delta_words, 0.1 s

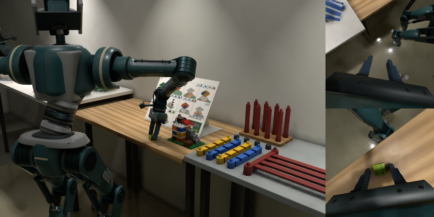R -52 559 1477, -23 97 -9, -36 0 93, 53. L -845 263 1778, 34 94 -1, -4 1 -100, 40. Base. Camera 584, 0 28 96, 100 1 0

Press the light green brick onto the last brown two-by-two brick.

R down 1 B500500500
